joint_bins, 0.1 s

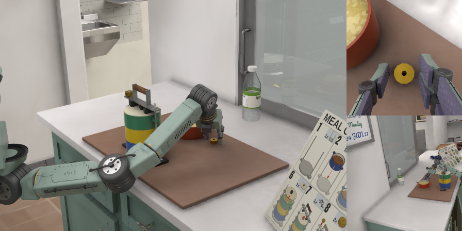R joints 29 96 -57 56 -84 90 -31, 922 79 1076, 29 53 -80, 87 -49 0, 39. Torso joints 618. Base. Camera 422 -1578 1819, 20 91 -36, 97 -22 -3

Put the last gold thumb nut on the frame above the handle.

128 128 128 128 128 128 128 83 128 128 128 128
